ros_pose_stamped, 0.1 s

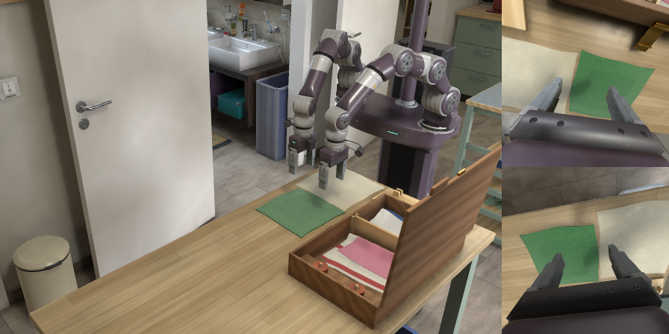R 520 -64 119, 1 1 -100, -100 1 -1, 83. L 523 69 116, 1 0 -100, 100 -1 1, 83. Base. Camera 1748 907 953, -62 -62 -47, -71 71 0
right_pose: {position: {x: 0.5197, y: -0.0645, z: 0.1190}, orientation: {x: -0.704, y: 0.710, z: 0.001, w: 0.005}}
right_gripper: {position: 0.0828}
left_pose: {position: {x: 0.5226, y: 0.0691, z: 0.1162}, orientation: {x: 0.709, y: 0.705, z: 0.002, w: 0.004}}
left_gripper: {position: 0.0831}
base: {forward: 0.0000, left: 0.0000, turn_left: 0.000}

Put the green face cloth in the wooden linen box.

right_pose: {position: {x: 0.5451, y: -0.0673, z: 0.0899}, orientation: {x: -0.694, y: 0.719, z: 0.001, w: 0.005}}
left_pose: {position: {x: 0.5512, y: 0.0693, z: 0.0871}, orientation: {x: 0.719, y: 0.695, z: 0.002, w: 0.003}}
base: {forward: -0.0001, left: -0.0001, turn_left: 0.000}
